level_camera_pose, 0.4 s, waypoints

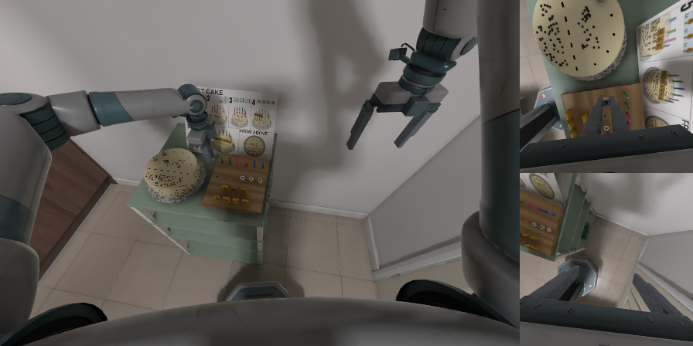R 322 381 381, 0 100 -1, 100 0 6, 128. L -198 585 503, 1 100 0, 16 0 99, 17. Base. Camera 713, 0 81 59, 100 0 0
R581595345500600499600500506128 L450646376501600500516500599017 B500500500

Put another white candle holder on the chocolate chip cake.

L413642390500600500516500599000
